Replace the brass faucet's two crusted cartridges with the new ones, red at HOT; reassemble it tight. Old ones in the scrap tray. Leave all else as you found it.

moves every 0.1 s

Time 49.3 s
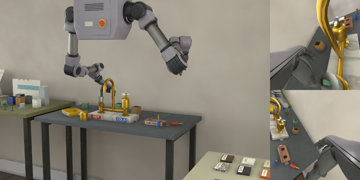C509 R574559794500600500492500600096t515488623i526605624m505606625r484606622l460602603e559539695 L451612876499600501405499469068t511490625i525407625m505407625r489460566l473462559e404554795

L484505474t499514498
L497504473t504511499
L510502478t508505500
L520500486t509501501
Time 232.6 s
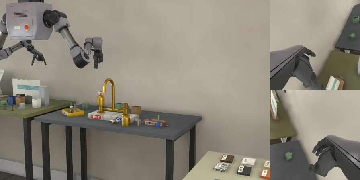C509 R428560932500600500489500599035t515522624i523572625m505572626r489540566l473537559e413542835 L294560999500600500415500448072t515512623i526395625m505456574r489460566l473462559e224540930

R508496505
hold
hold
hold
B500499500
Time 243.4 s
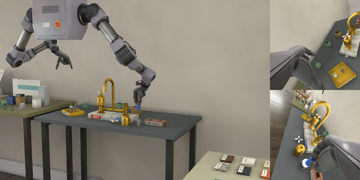C509 R507609799498600503451496587013t515531624i522559625m505560625r488542556l472539551e488528713 L367559900500600500415500448072t515512623i526395625m505456574r489460566l473462559e298540830

B489542500
B492530500
B496517500
Rt501519494m500488495r500501500l500501500
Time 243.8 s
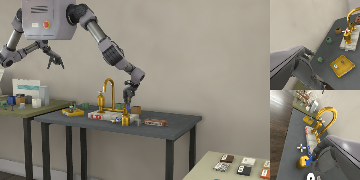C509 R492609802498600503451497587013t515531624i522559625m505560625r488542556l472539551e474528716 L352559903500600500415500448072t515512623i526395625m505456574r489460566l473462559e283540833

hold
hold
hold
hold
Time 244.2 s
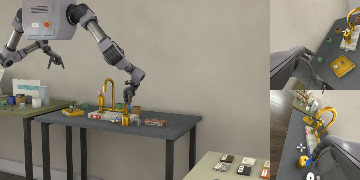C509 R493609802498600503451497587014t515531624i521559625m505560625r488543556l472540551e475528716 L353560903500600500415500448072t515512623i526395625m505456574r489460566l473462559e284540833

hold
R499498506
R498495514500501500500
R497491526500503500500
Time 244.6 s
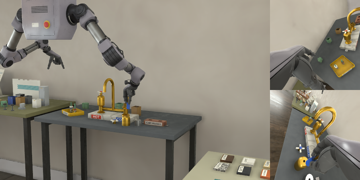C509 R492608805498600503452496587014t515531624i521559625m505560625r488543556l472540551e473530717 L353560903500600500415500448072t515512623i526395625m505456574r489460566l473462559e284540833

R496488537500504500500
R495485544500504500500
R494484547500504500500
R494484548500504499500
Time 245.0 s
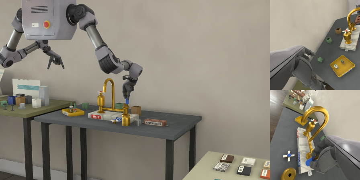C509 R491603820498600503456497590014t515531624i521559625m505560625r488543556l472540551e466542731 L353560903500600500415500448072t515512623i526395625m505456574r489460566l473462559e284540833

R494486547500504499500
R494492543500504500500
R495499537500504500500
R497507522500503500500
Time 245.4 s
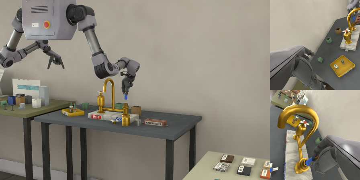C509 R488599840498600503462497592014t515531624i521559625m505560625r488543556l472540551e458551750 L353559904500600500415500448072t515512623i526395625m505456574r489460566l473462559e284540833

R499511508
R500508500
hold
hold
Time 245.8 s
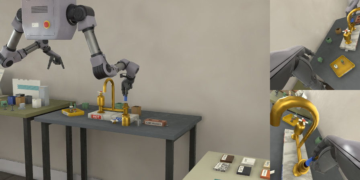C509 R487602844499600503463497593014t515531624i521559625m505560625r488543556l472540551e456552753 L353560903500600500415500448072t515512623i526395625m505456574r489460566l473462559e284540833

hold
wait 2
R501499500
hold
R501500500
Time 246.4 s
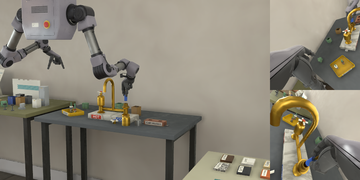C509 R488602844499600503463497593014t515531624i521559625m505560625r488543556l472540551e456552753 L353560903500600500415500448072t515512623i526395625m505456574r489460566l473462559e284540833

Ri499492497m500488493
hold
hold
R500503501
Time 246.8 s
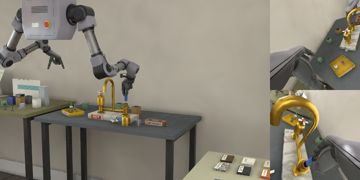C509 R488603844499600503463497593014t515530624i521559625m505559624r488543556l472540551e456552753 L353560903500600500415500448072t515512623i526395625m505456574r489460566l473462559e284540833

R500508502
R500511502
R500511500
R500509499
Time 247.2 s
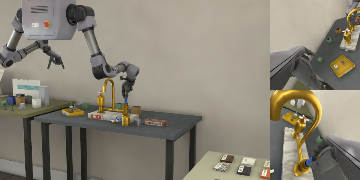C509 R488607844498600503463497593013t515530624i521558625m505559624r488543556l472540551e455553755 L353560903500600500415500448072t515512623i526395625m505456574r489460566l473462559e284540833

R500508498
R500508498
Rt502520494m500489496
R500507498t502521493m500491497
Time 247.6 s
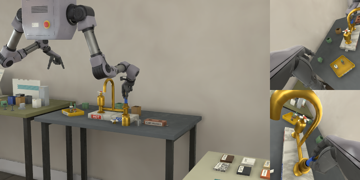C509 R488607844499600503463496593013t515530624i521558624m505559624r488543556l472540551e455553755 L353560903500600500415500448072t515512623i526395625m505456574r489460566l473462559e284540833

hold
hold
R500504498
R500502499
R499502500
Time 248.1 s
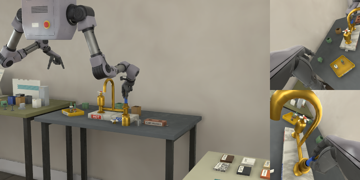C509 R488607844499600503463497593013t515531624i521559625m505559624r488543556l472540551e455553754 L353560903500600500415500448072t515512623i526395625m505456574r489460566l473462559e284540833

R498502500
R498502499
R499502498
R500502497
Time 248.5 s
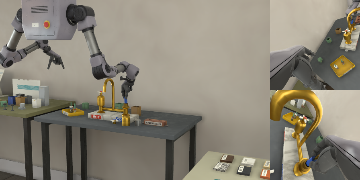C509 R487607844499600503463497593013t515531624i521559625m505559624r488543556l472540551e454553754 L353559903500600500415500448072t515512623i526395625m505456574r489460566l473462559e284540833

hold
R501502498
hold
R502502499
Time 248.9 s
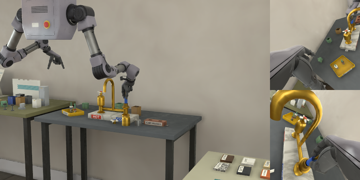C509 R488607844499600503463496593013t515531624i521559625m505560624r488543556l472540551e455553754 L353559904500600500415500448072t515512623i526395625m505456574r489460566l473462559e284540833

hold
R501502500
R501502501
R500502501
